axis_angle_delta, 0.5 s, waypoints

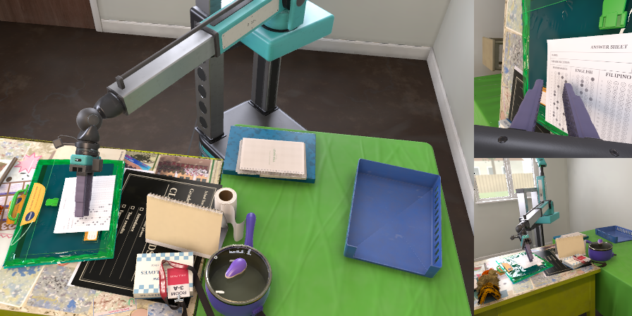R 331 -999 47, 53 -50 -68, -50 46 -73, 32. Camera 1257 -1191 1174, -53 44 -72, 62 79 2

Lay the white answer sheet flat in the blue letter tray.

position: -14.5 12.4 0.3; rotation: 0.51 0.86 0.02 0.2; gripper: 3.2
